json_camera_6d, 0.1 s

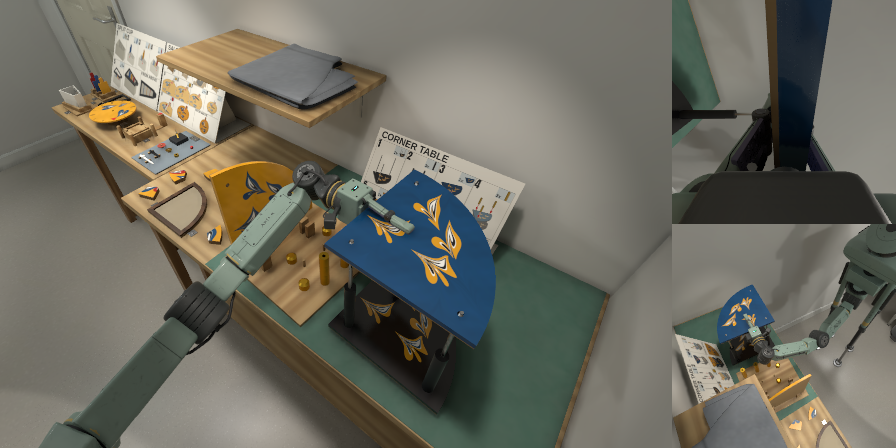R 130 13 696, 75 45 -48, -2 -72 -70, 12. Base. Camera 1604, 0 -70 -71
{"arm": {"position": [0.130, 0.013, 0.696], "rotation": [0.657, -0.537, 0.529, -0.022, -0.715, -0.699], "gripper": 0.012}, "base": [0.000, 0.000, 0.000]}

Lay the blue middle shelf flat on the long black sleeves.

{"arm": {"position": [0.130, 0.028, 0.711], "rotation": [0.657, -0.538, 0.528, -0.030, -0.719, -0.695], "gripper": 0.000}, "base": [0.000, 0.000, 0.000]}
